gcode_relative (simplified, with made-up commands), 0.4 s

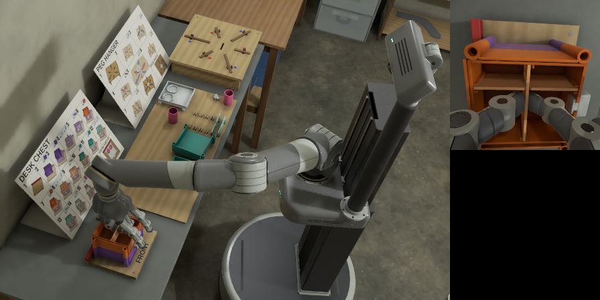R 682 236 125, -8 3 -100, -96 27 8, 0, tips 0 -10 174, 30 94 177, 0 9 177, -30 95 176. Base. Camera 458 1107 1608, -6 -63 -77, -100 -3 9

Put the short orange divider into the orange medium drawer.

G91 G1 X0.2 Y0.4 Z2.7
M100 (thumb) 0.0 -32.0 18.2
M100 (middle) 0.0 49.9 36.3
